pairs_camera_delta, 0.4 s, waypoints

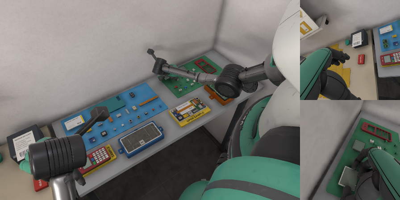R 93 -127 1176, -15 40 90, 85 -42 33, 24, tips 16 19 107, 17 73 108, 6 44 67, -10 40 59, -21 40 54. L -202 156 500, 3 66 75, 83 40 -39, 96, tips 15 12 123, 21 -106 124, 4 -106 125, -12 -107 122, -28 -104 102. Base. Camera 812, -3 -66 -75

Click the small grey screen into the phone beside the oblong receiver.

R: position x=+11 y=-9 z=-18 grip=-15 thumb thumb_x=+0 thumb_y=+6 thumb_z=-2 index index_x=+1 index_y=-7 index_z=-2 middle middle_x=+0 middle_y=+1 middle_z=-3 ring ring_x=+0 ring_y=+2 ring_z=-3 little little_x=+0 little_y=+1 little_z=-3 | base forward=+0 left=+0 turn_left=+0.0
